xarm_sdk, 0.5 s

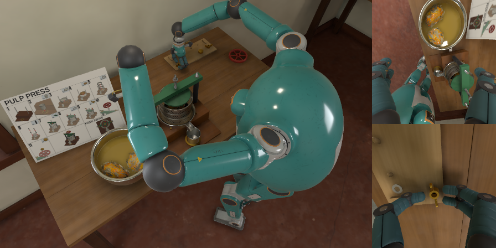R 575 -348 19, 0 0 -100, -84 54 0, 30, tips 0 -24 129, 12 23 131, -12 23 131. L 440 247 377, 0 0 -100, 71 -70 0, 126, tips 0 88 137, 12 -87 139, -12 -87 139. Base. Camera 108 682 1104, 21 -52 -83, -92 -40 2
right.set_servo_cartesian([575.1, -348.0, 18.5, -179.9, 0.1, -122.8])
right.set_gripper_position(202)
right.move_thumb(0.0, -24.3, 129.3)
right.move_index(11.5, 22.8, 130.7)
right.move_middle(-11.5, 22.8, 130.7)
left.set_servo_cartesian([440.2, 247.3, 376.7, -180.0, -0.3, 45.4])
left.set_gripper_position(850)
left.move_thumb(0.0, 88.0, 137.2)
left.move_index(11.5, -86.8, 139.1)
left.move_middle(-11.5, -86.7, 138.6)
base.move(0.0, 0.0, 0.0)

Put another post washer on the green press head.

right.set_servo_cartesian([601.8, -369.7, 58.2, -180.5, 0.4, -117.3])
right.move_thumb(0.0, -24.2, 129.4)
right.move_index(11.5, 23.6, 130.9)
right.move_middle(-11.5, 22.9, 130.6)
left.set_servo_cartesian([440.1, 247.4, 376.8, -180.0, -0.3, 45.4])
left.move_thumb(0.0, 87.4, 137.9)
left.move_index(11.5, -86.3, 139.4)
left.move_middle(-11.5, -86.1, 138.3)
base.move(0.1, 0.2, 0.0)
